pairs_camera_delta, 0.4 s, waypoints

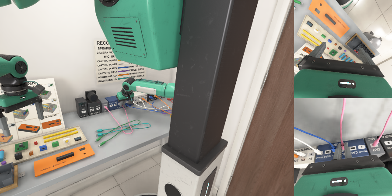R -178 45 1159, -34 63 70, -81 19 -56, 10. L -441 93 589, -5 92 39, -36 34 -87, 110. Base. Camera 548, 5 -92 -39

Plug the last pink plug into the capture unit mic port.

R: position x=-11 y=-7 z=+15 rotation rx=+0.1 ry=+0.1 rz=+0.1 grip=-10 | L: position x=+0 y=+0 z=+0 | base forward=+0 left=+0 turn_left=+0.0
